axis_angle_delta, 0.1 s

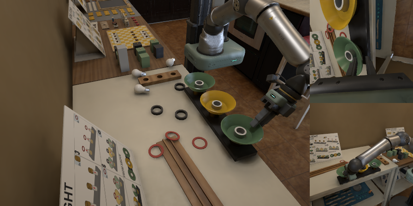R 703 -202 909, 1 -59 -81, 0 81 -59, 22. Base. Camera 1055 -657 1424, -73 21 -65, 30 95 -3

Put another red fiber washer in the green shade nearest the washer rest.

position: 0.0 0.9 1.2; rotation: -0.97 0.17 0.19 0.2
base: 0.0 0.0 0.0
